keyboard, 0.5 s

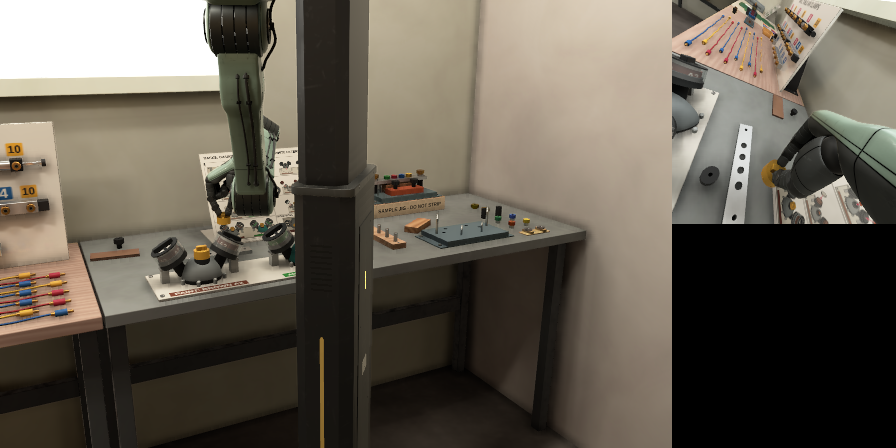R -329 449 1728, -1 100 1, -100 -1 4, 0, tips 19 43 149, 22 69 150, 8 54 76, -13 52 67. Base. Camera 568, 0 27 96, 100 0 0

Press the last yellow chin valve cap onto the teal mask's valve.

> d70 r19 s19 e20
